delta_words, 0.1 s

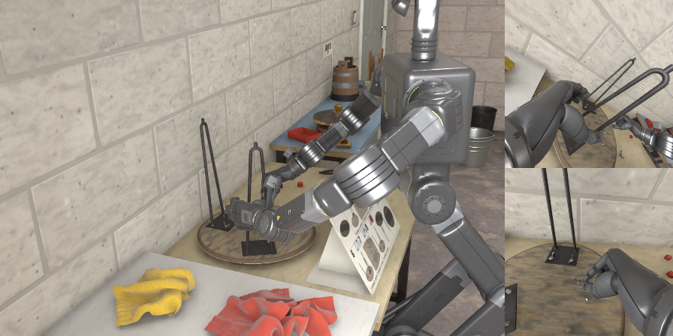R 15 737 1544, -34 85 -39, -76 0 65, 0, tips 15 38 124, 16 52 126, 6 43 68, -10 41 61, -21 40 55. L -22 600 1258, 23 23 94, 97 -4 -23, 80, tips 15 1 124, 21 -94 125, 4 -94 126, -13 -95 122, -27 -95 107. Base. Camera 818, -2 37 93, 100 4 0

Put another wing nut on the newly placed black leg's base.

R left 1 up 8 near 57 tipnear 1 ccw 17t501506498i501494498m500500500r500500500l500500500 L right 0 close 1t500500500i500501500m500500500r500500500l500500500 B500500500
